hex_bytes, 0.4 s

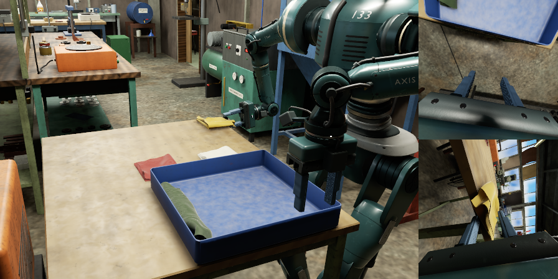R 82 511 1498, -91 15 -39, -14 -99 -5, 43. L 198 354 598, 0 100 -1, 93 1 38, 57. Base. Camera 518, 1 37 93, 100 -2 0

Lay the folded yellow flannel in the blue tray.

8018008008037E4803AA88008008008008008007C6800800800
